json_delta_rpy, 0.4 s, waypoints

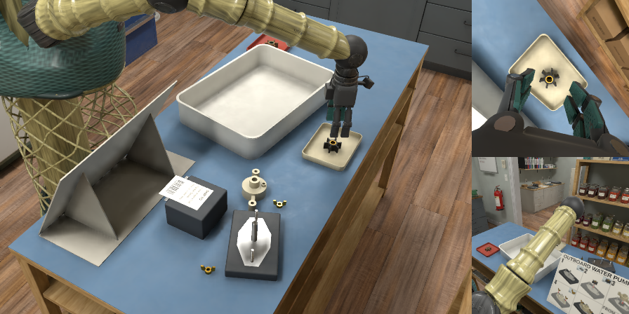R 922 -308 96, 0 0 -100, 15 -99 0, 66. Base. Camera 799 -1484 989, -11 74 -67, 99 14 0

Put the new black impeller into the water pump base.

{"arm": {"position": {"x": -2.2, "y": 1.3, "z": -70.2}}, "base": {"forward": 0.1, "left": 0.0, "turn_left": 0.0}}
